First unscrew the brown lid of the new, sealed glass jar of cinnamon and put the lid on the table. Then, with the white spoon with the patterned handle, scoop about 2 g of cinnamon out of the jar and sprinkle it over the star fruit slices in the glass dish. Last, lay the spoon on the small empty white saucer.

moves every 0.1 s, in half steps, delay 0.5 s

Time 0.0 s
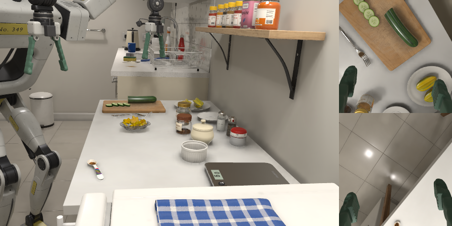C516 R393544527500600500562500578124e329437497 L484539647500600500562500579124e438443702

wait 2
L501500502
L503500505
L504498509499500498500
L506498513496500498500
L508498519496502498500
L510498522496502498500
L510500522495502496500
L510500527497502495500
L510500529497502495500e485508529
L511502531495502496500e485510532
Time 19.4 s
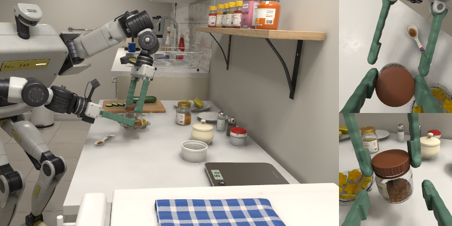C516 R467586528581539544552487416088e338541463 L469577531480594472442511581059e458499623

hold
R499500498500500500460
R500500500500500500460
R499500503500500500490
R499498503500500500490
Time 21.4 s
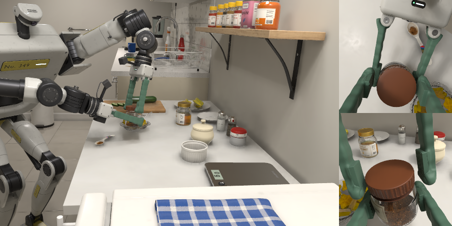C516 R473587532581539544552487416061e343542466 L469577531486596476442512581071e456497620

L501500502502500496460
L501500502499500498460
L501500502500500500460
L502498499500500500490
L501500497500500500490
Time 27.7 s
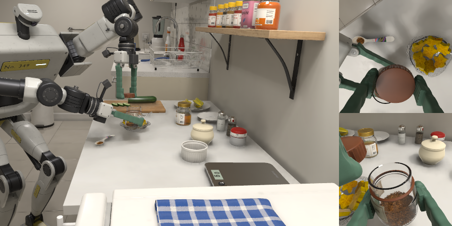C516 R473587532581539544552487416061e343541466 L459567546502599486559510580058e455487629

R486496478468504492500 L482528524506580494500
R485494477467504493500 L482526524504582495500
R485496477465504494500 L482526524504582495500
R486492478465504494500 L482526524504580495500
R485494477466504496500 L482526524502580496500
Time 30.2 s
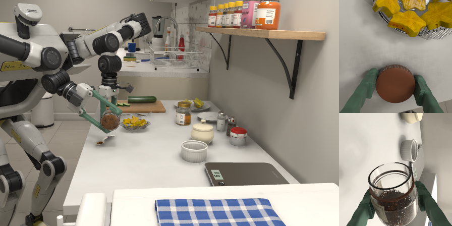C516 R455581504583547469550413500061e349506477 L438605574495600502464500407058e464501636

L499474498500500500495
L501454497498504501500
L502444492494510502486
L505452478487524502500
L509466463478540503491
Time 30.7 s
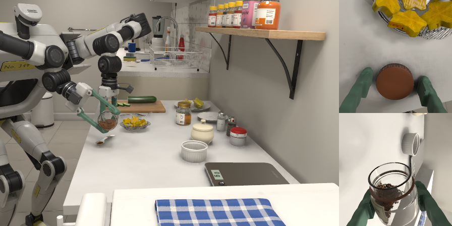C516 R454580502581547464552415506061e351505479 L438604574495600502464500407076e464500636

L512482449471554503500e517522532
L512490442465564502490e525542534
L512496439463566498500e528556532
L514494438460566493495e527560533
L514494438459564489500e523554531
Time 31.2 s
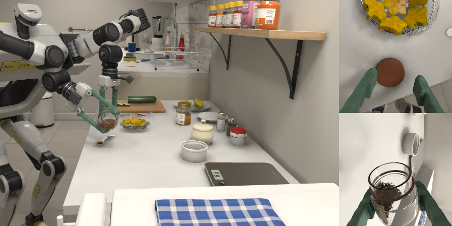C516 R454580503581547465552415505061e351505479 L439593569494600494448491415055e463496642

L514492438457562485500e515542531
L512492439456560481500
L512494439455558479500
L514494441456556477500
L512494446457550475500
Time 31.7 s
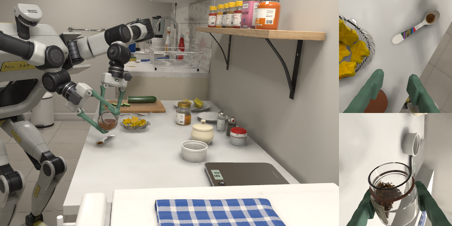C516 R454580503581547465552415505061e351505479 L442591553485593467410474465041e470509650

L507494460468536480500
L505496475478522486500
L501498487488512493500
hold
L500500500
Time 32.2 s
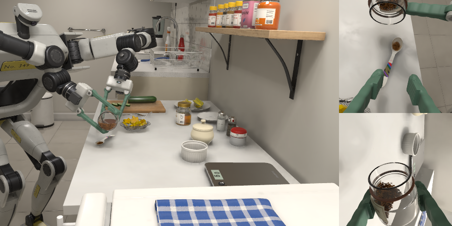C516 R454580503581547465552415505061e351505479 L446589537479579443403491523041e473518655

hold
L500502500500500500488
L498508497
L498518494500498500500
L496534491e501510487
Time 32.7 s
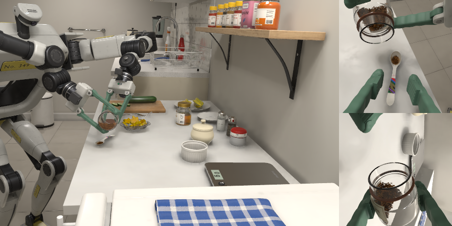C516 R454580503581547465552415505061e351505479 L447588534477575438406499534041e473521656

L495546489
L498546489
L500544493
L499534496
L498524497
L497516499
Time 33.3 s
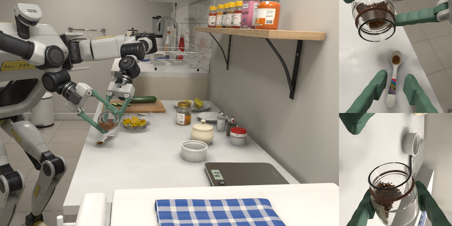C516 R454580503581547465552415505061e351505479 L446594532477575438406499534029e474523654

L498510501
hold
hold
L500502500500498500483
hold
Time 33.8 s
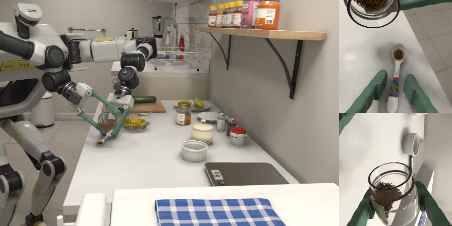C516 R454580503581547465552415505061e351505479 L446603530477575437406499533029e474528652

L501502502500500500500
hold
L500500500
hold
hold
